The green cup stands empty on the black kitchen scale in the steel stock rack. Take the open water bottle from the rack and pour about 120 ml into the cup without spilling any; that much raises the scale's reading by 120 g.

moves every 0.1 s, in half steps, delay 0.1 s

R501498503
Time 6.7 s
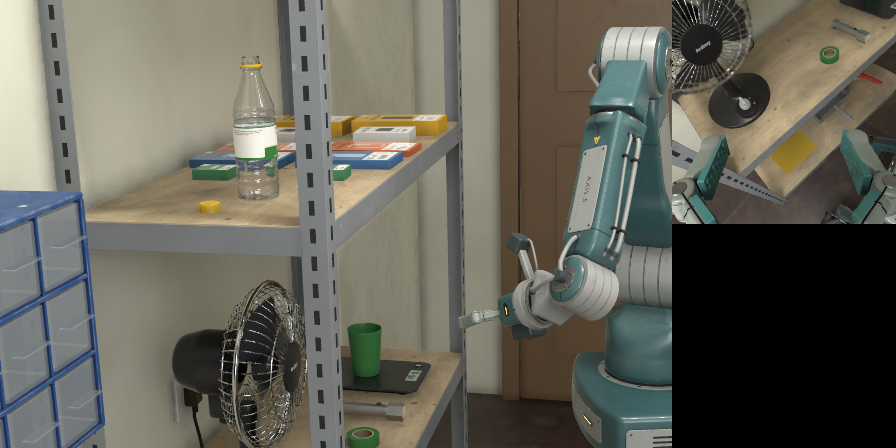C513 R547623623443544569581517556070

R501494503
R497490505499498497500
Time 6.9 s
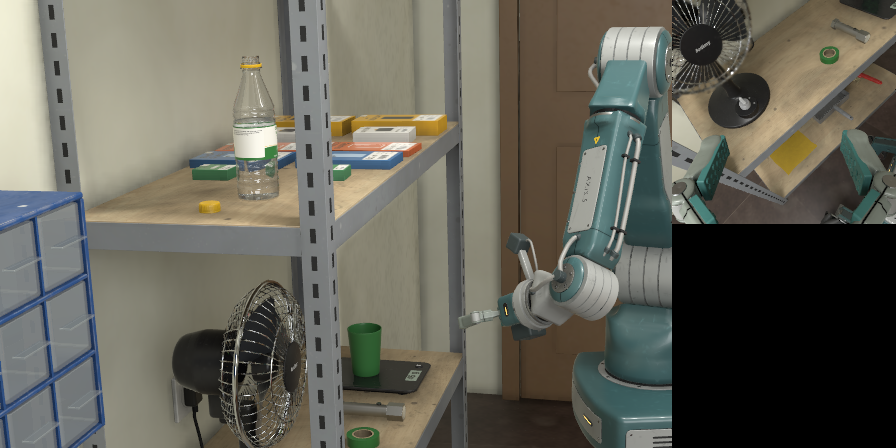C513 R547623623443544569581517556070

R490482508496494495500
R485472511496490492500
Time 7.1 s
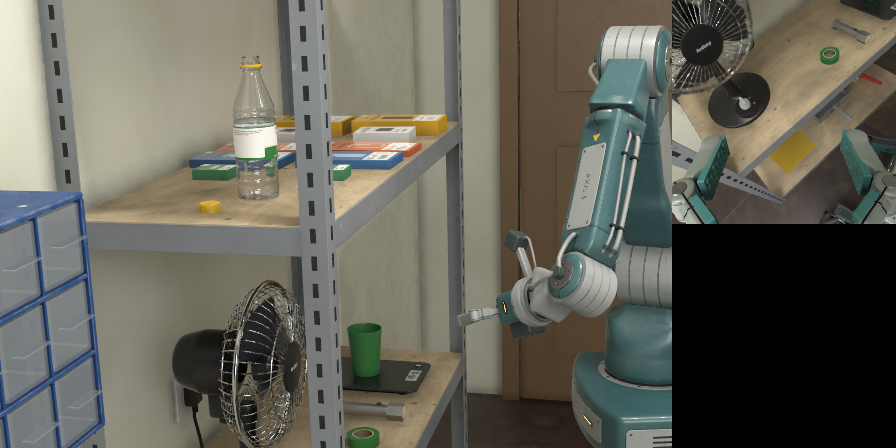C513 R547622624443545569581516557070

R479460517498486489500
R474450521496482488500
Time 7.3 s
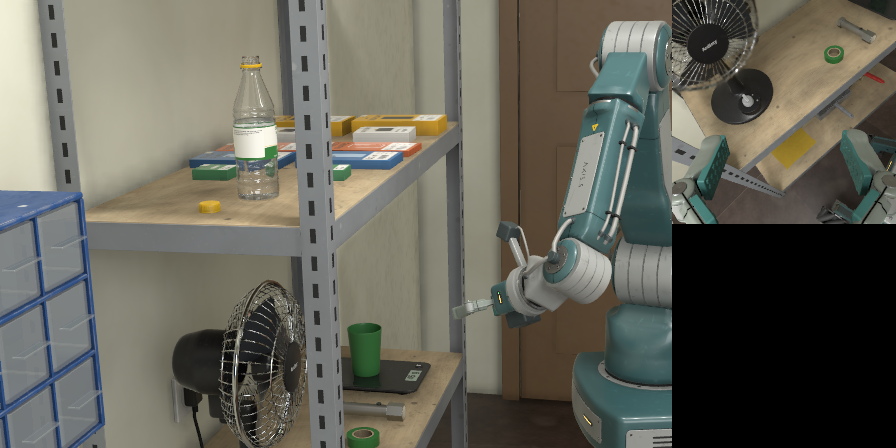C513 R544619625442548565579514560070

R467440526495476487500
R461430529496472488500
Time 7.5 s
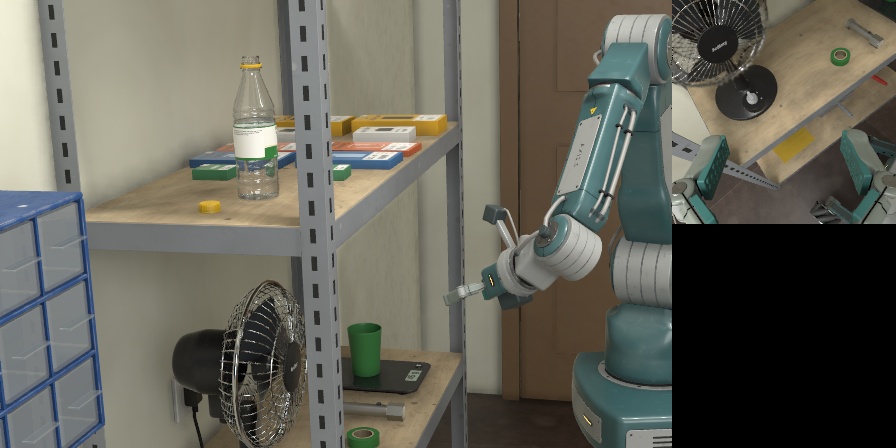C513 R541613627439552560575511566070

R459424532500470490500
R457422534500470493500
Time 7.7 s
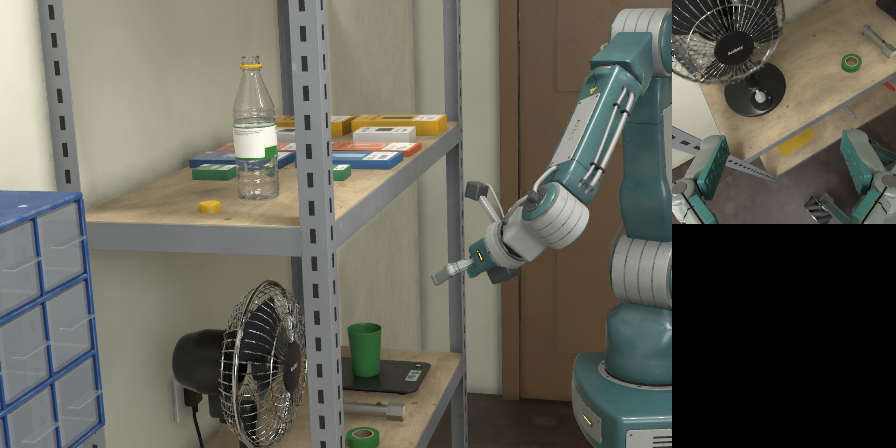C513 R536606630436556553568509573070

R457420534502470497500
R457420534503468502500
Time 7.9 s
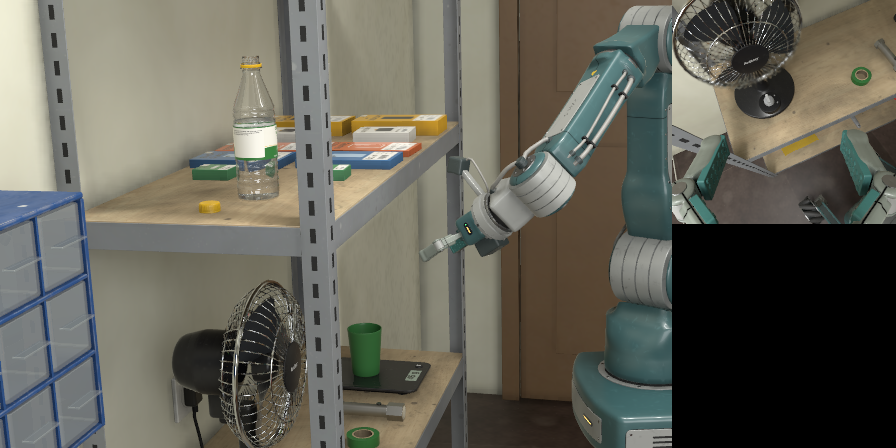C513 R531597634432558545559507581070

R457422534504468505500
R457424534504470508500
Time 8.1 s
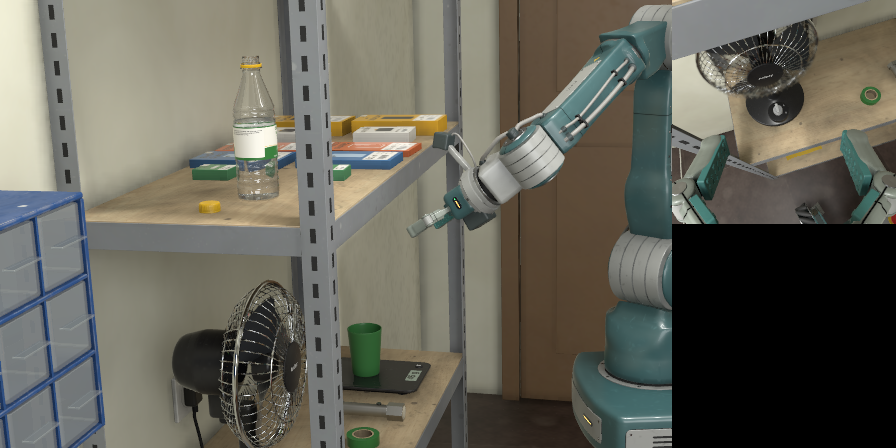C513 R526589637426556537548506587070

R456428533506470512500
R455432534507470515500
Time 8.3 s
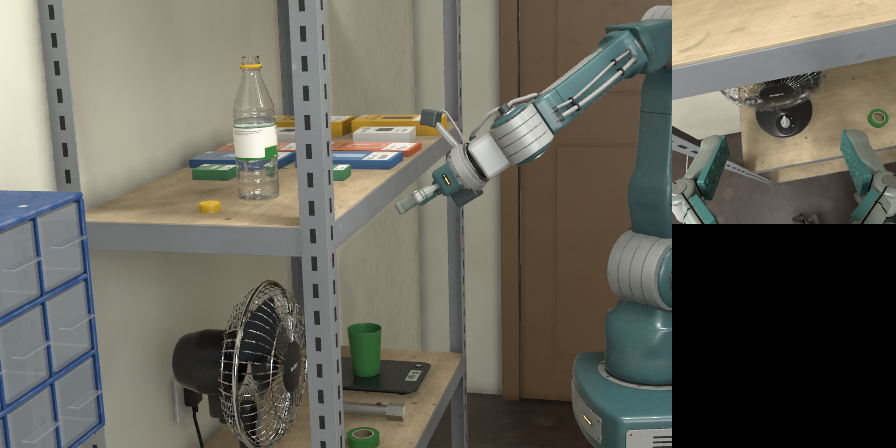C513 R521581640421553529538506592070

R452440535508470517500
R446450536508470517500
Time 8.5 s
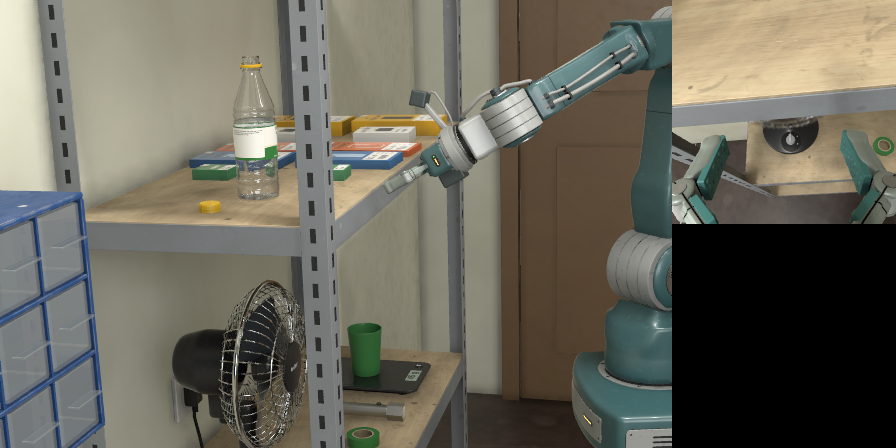C513 R516574644415548521527505596070

R442460535506470516500
R436468536503470517500
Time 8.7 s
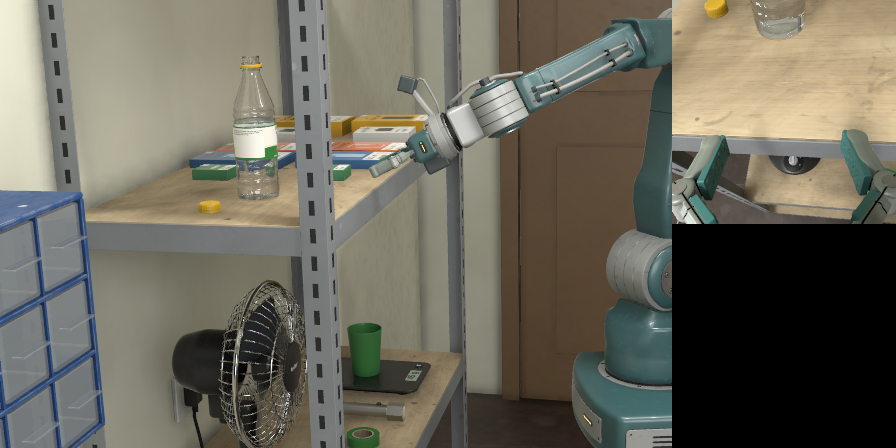C513 R511570647411543515519504598070

R436474536503470517500
R438476537503468514500
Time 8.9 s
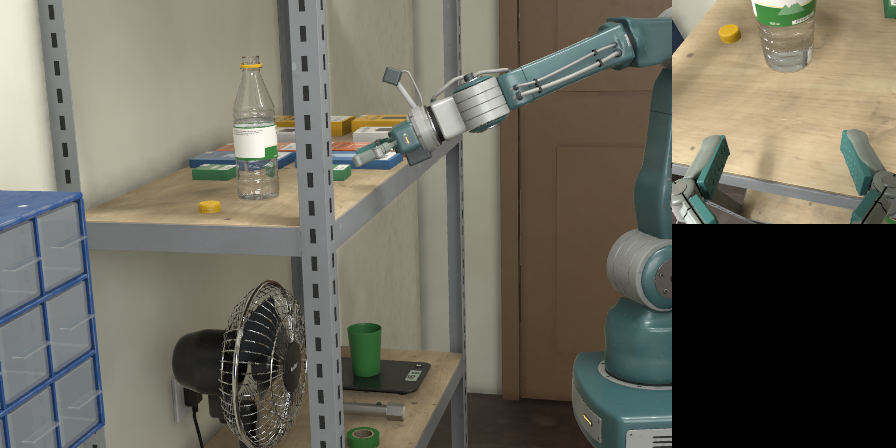C513 R502566651407536503504503600070

R443472536502466511500
R446470536502466508500
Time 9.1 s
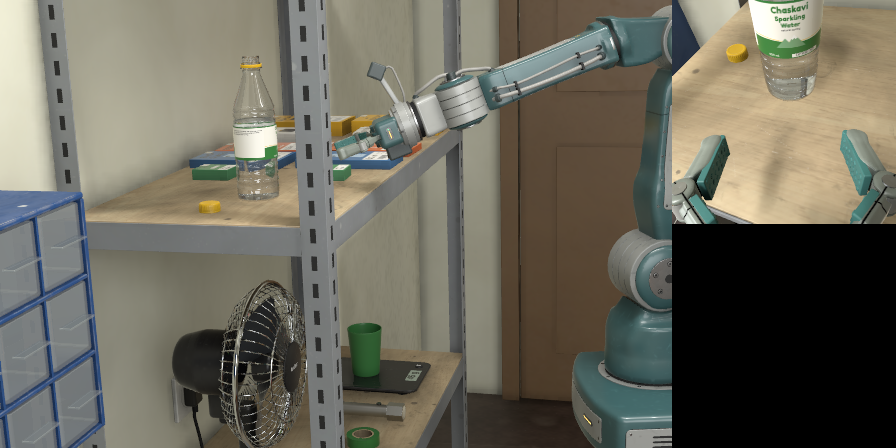C513 R495563655406532491492502600070

R451468532502466508500
R458468529501466506500
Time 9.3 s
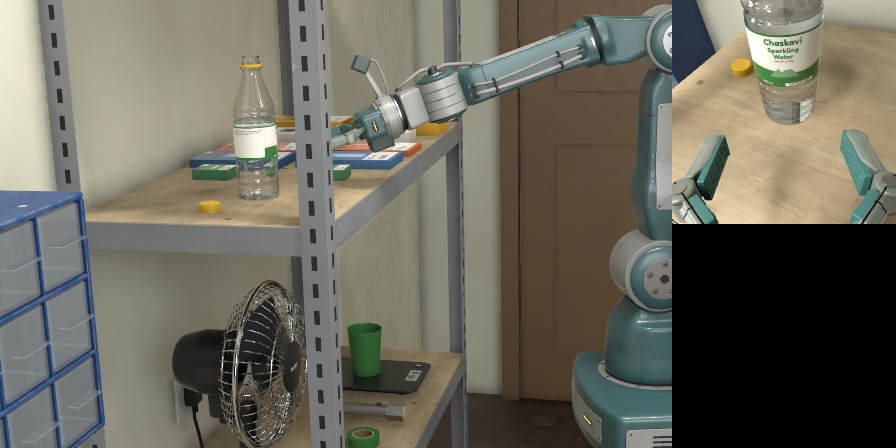C513 R489560659406529480479501598070

R467472523499468504500
R477480516498472503500
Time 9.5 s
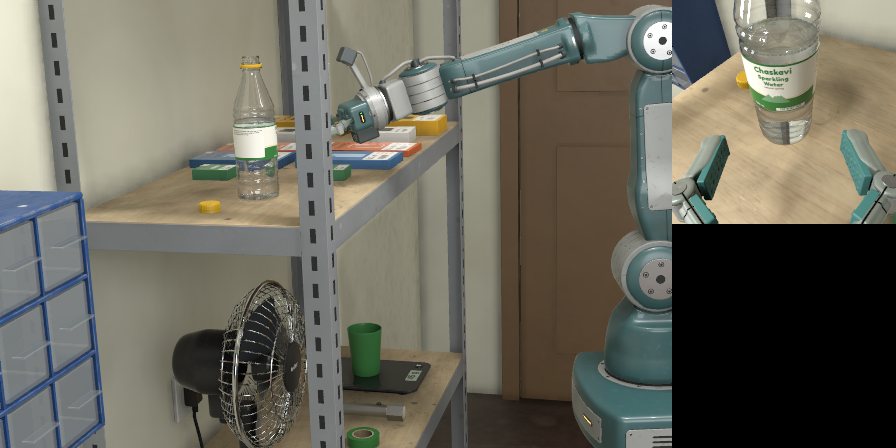C513 R485557662409527468467500594070

R486486510499478502500
R491490506499482502500
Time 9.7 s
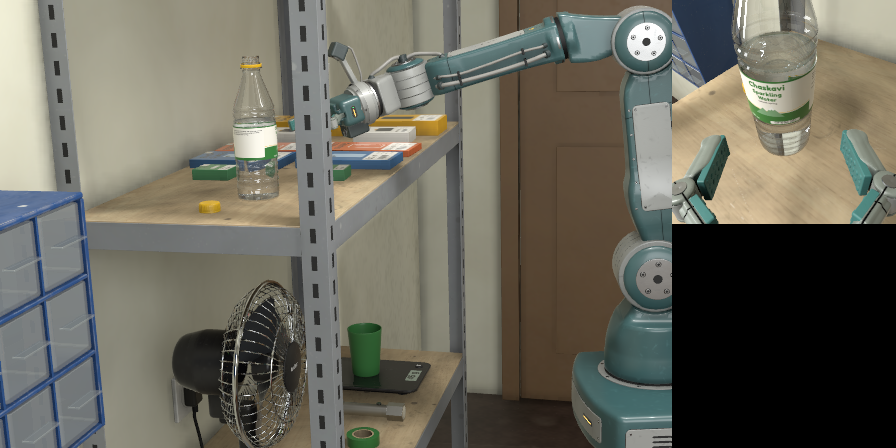C513 R483556663412526461459500591070

R495494504499488502500
R499496502500492500500
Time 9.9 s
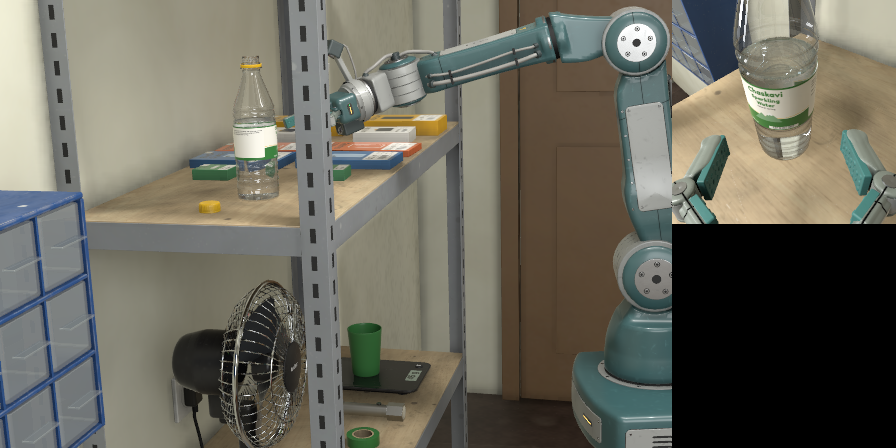C513 R481555663415526454452500588070

hold
R502496501
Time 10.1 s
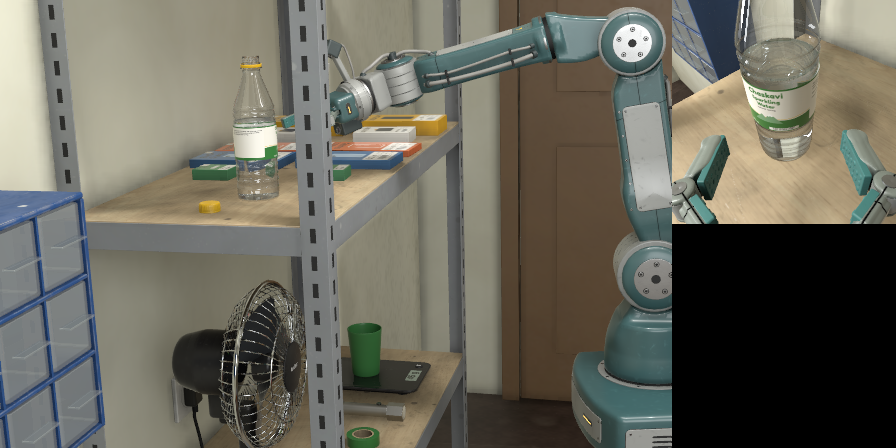C513 R481555663416526452450500587070

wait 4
R503494502
hold
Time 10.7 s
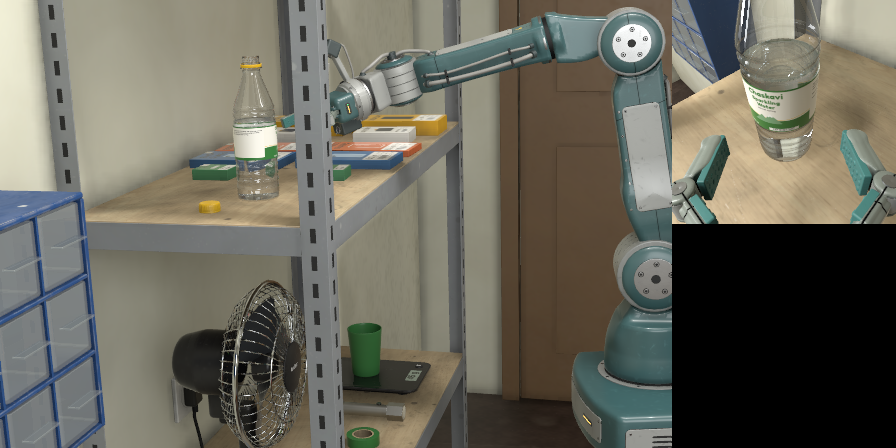C513 R481555663416526452450500587070

R503494502
hold
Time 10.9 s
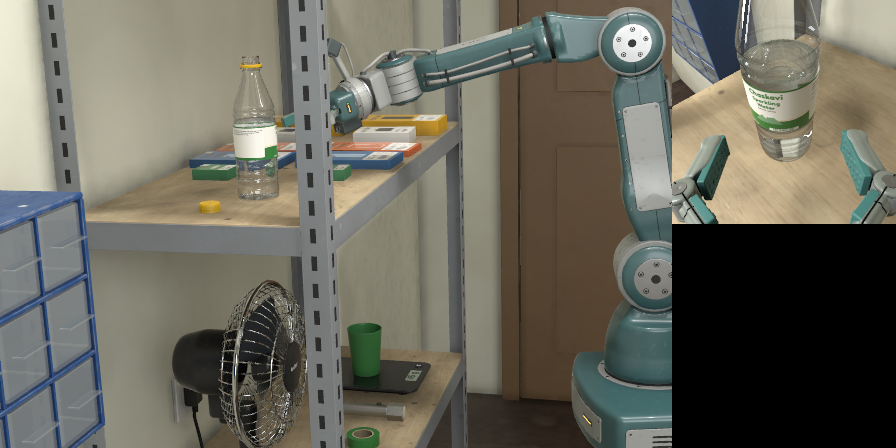C513 R481554663416526452450500587070

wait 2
R495500497
R485502490
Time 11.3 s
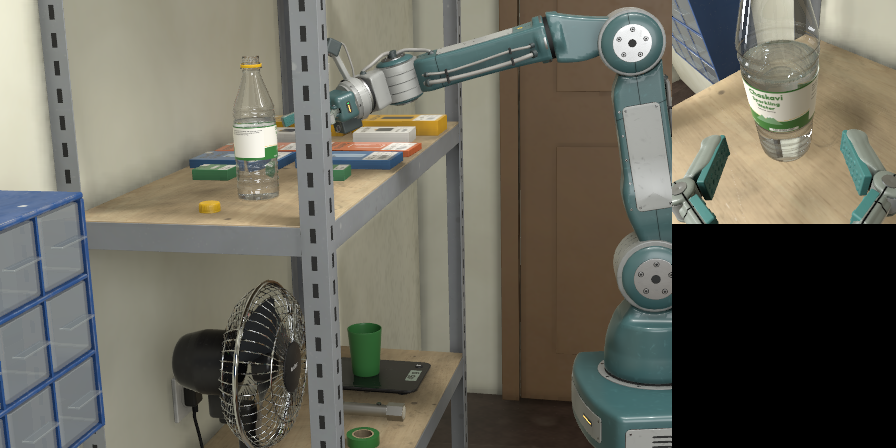C513 R481554663416526452450500587070

R470506480
R458510473
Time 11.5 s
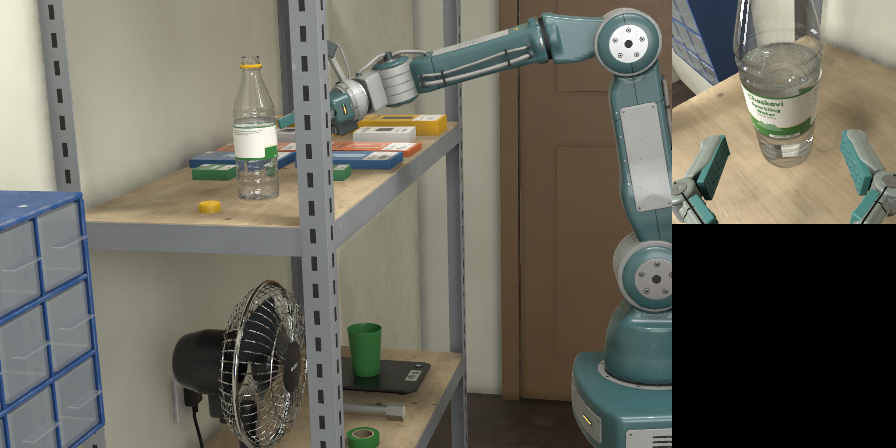C513 R479555662416526452450500587070

R452512472
R452510472
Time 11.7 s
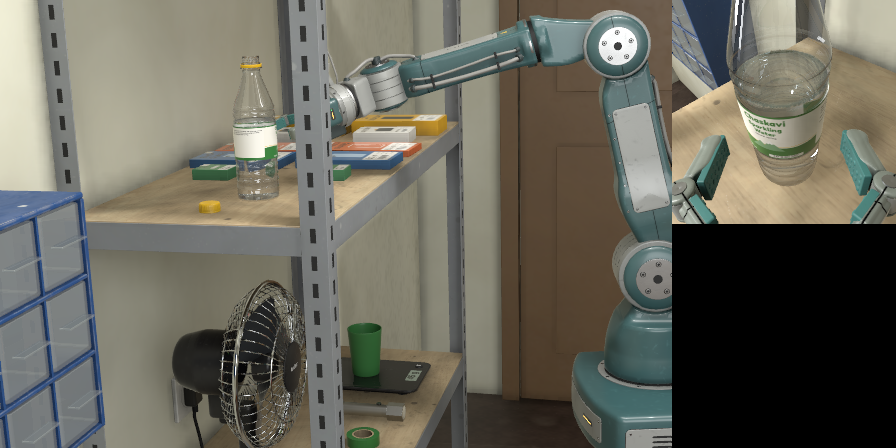C513 R473557658416526452450500587070

R461508476
R469506481
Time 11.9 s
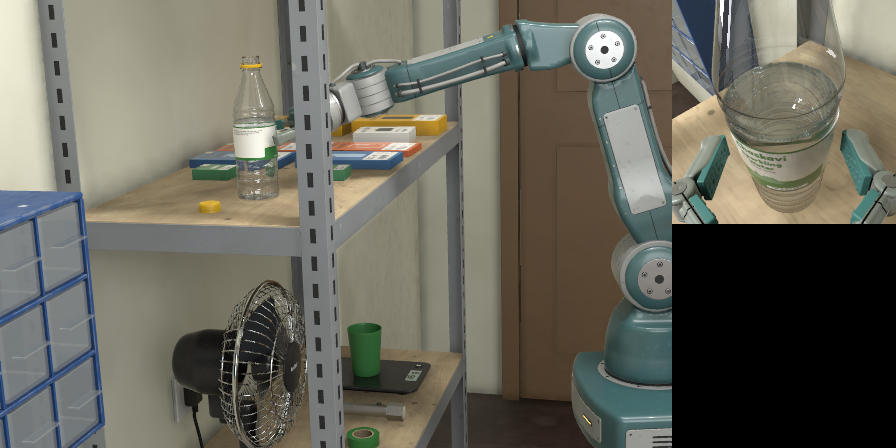C513 R468558655416526452450500587070

R479502488
R487500494
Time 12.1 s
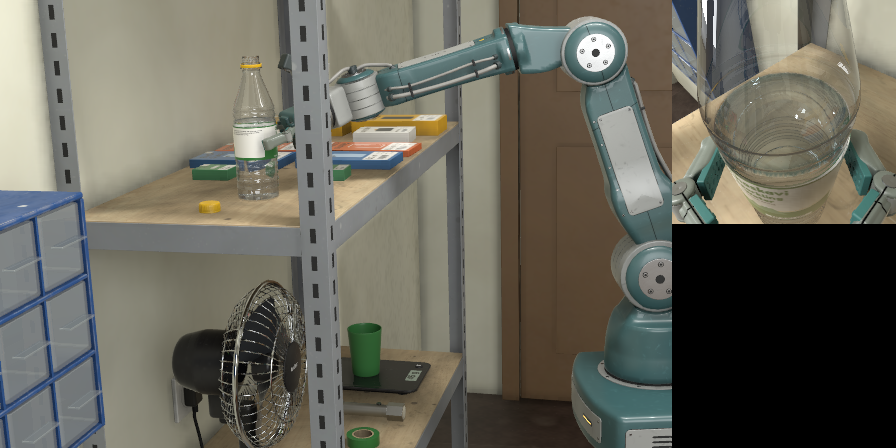C513 R465559653416526452450500587070

hold
R502496501
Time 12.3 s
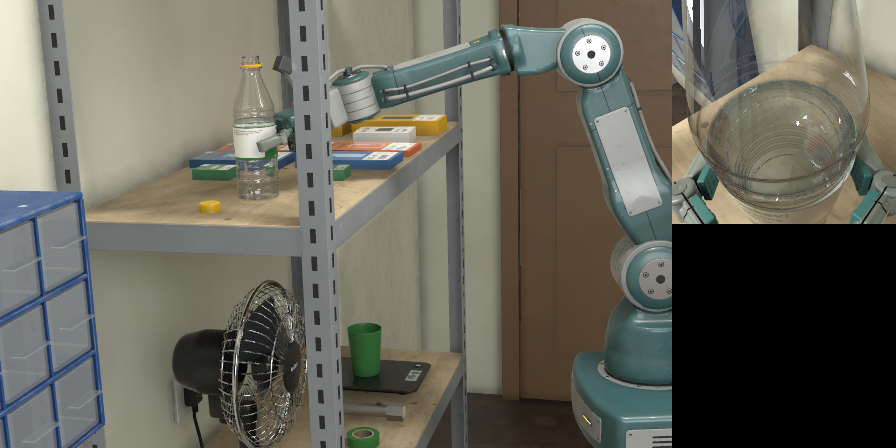C513 R464559652416526452450500587070

R503496502499498502484
hold
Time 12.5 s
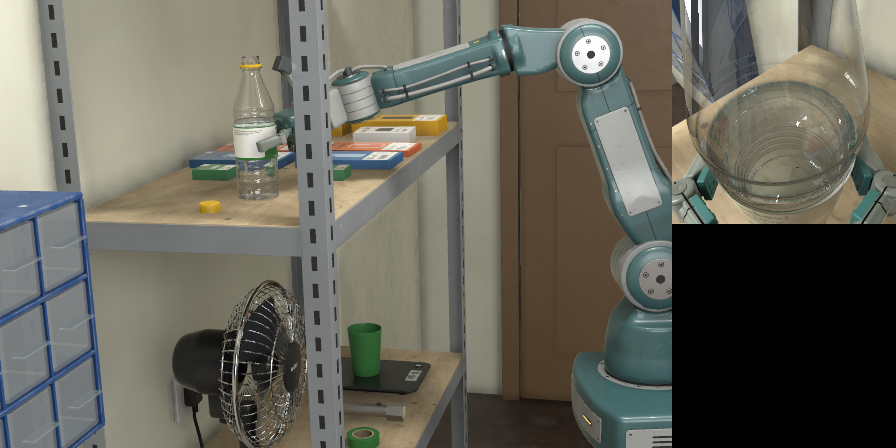C513 R463559652416526452450500587070

R503498502500500500500
hold
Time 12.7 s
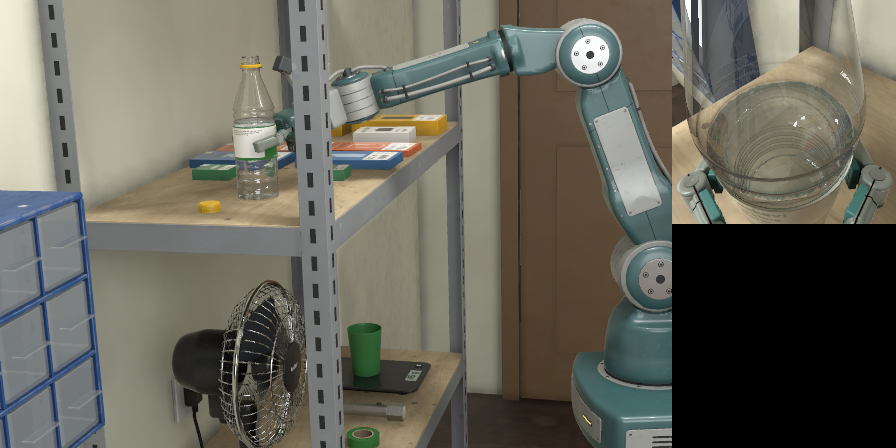C513 R463559652417525451449500586060

R503498499500500500491
hold
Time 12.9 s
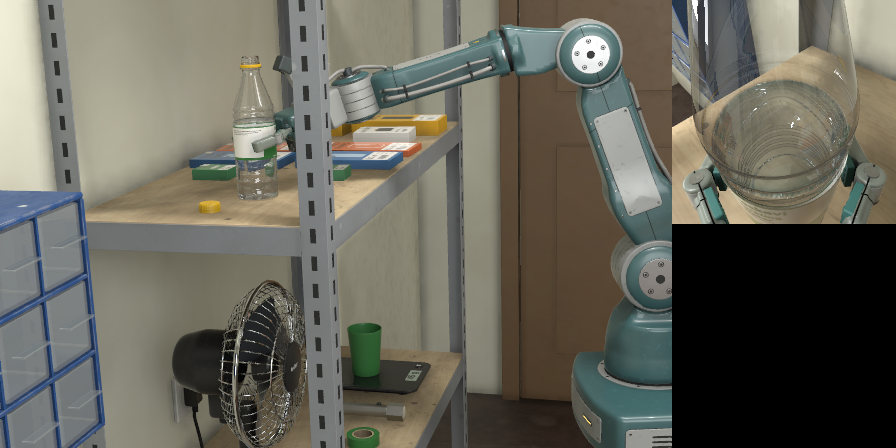C513 R463559652417526451450500586057

hold
R502498501500500500496
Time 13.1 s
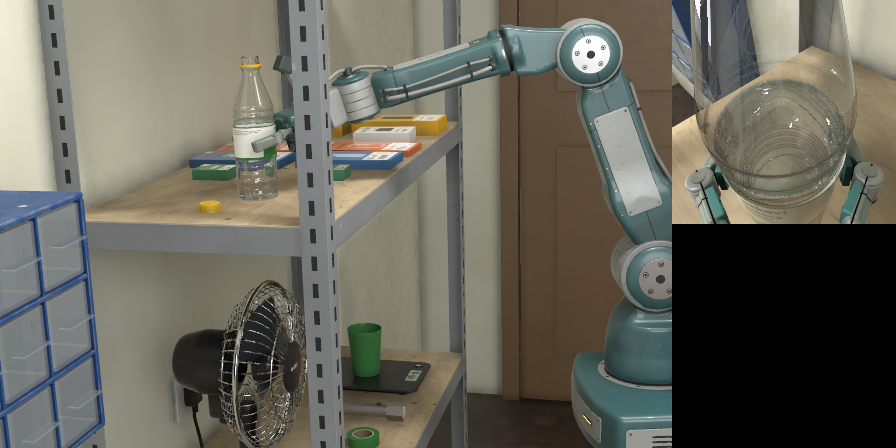C513 R464559652417526451450500586056

hold
hold
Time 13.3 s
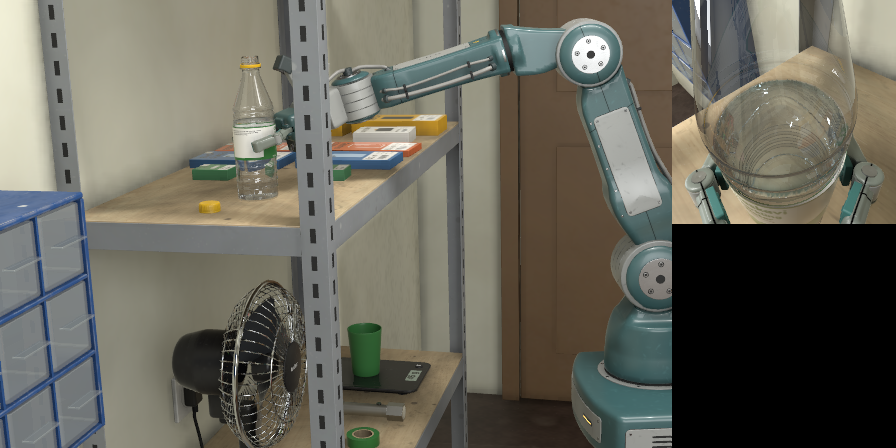C513 R464559652417526451450500586056

R502498501500500500505
hold
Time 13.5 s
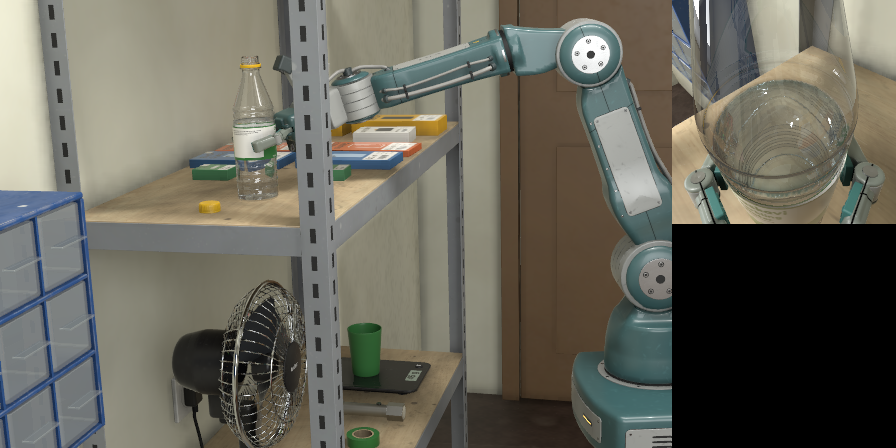C513 R463559652417526451450500586057

hold
R502492501
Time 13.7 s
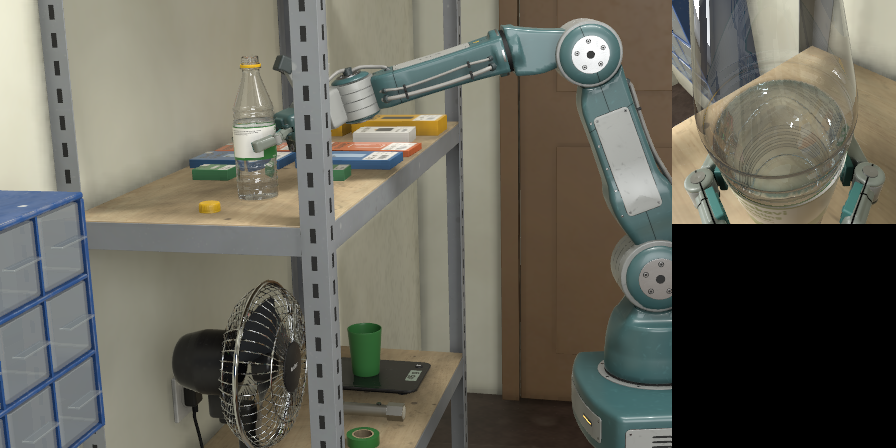C513 R463559652417526451449500586057

R502486501
R504474501
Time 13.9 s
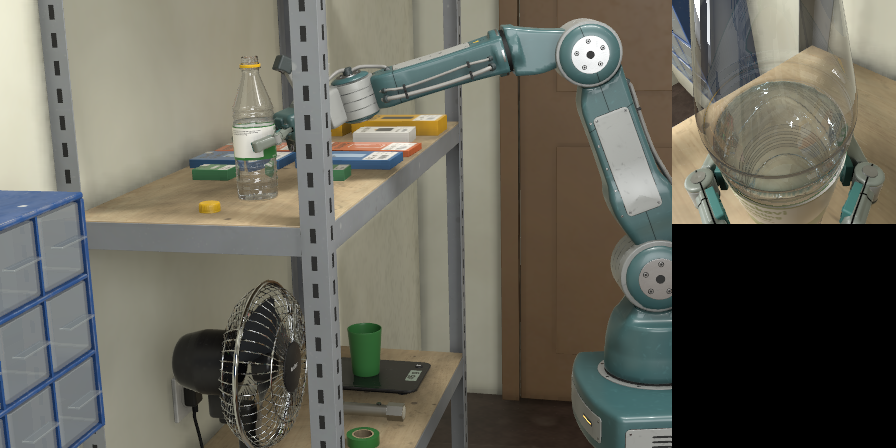C513 R463559652417526451449500586057

R504466501
R503468502
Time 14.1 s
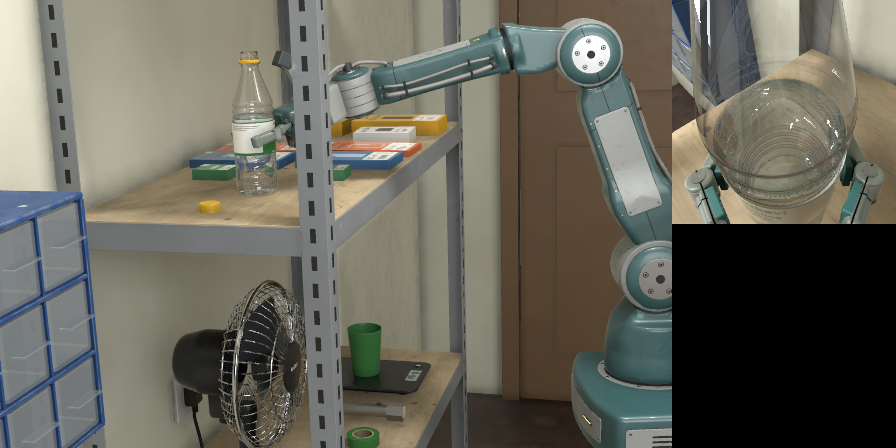C513 R463557652417526451449500586056

R503476502
hold
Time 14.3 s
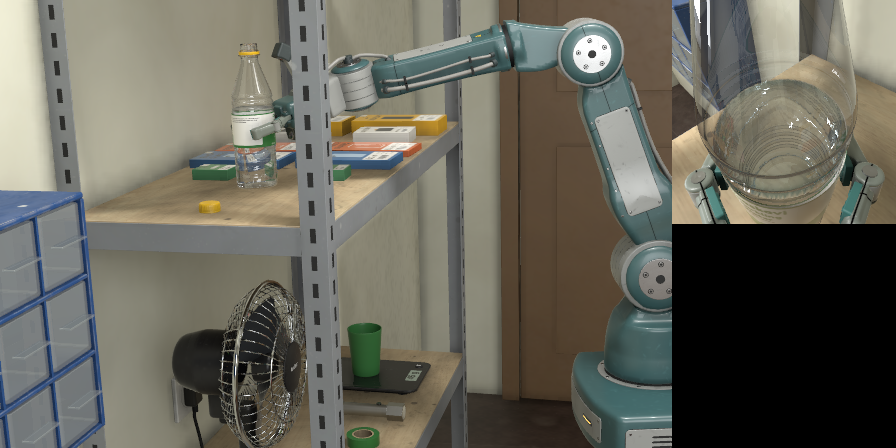C513 R463554652417526451449500586056

hold
hold
